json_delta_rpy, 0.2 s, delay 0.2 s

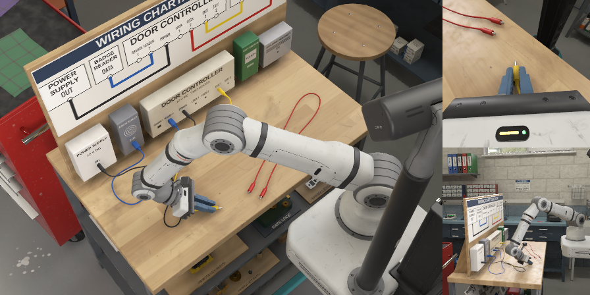R 401 267 17, -48 -63 -61, -80 60 0, 11. Base. Camera -303 753 1517, 46 -35 -81, -63 -77 -3

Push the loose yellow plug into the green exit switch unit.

{"arm": {"position": {"x": 10.4, "y": -8.7, "z": 14.2}, "rotation": {"roll": 2.1, "pitch": -0.4, "yaw": 7.0}, "grip": 0.00}}
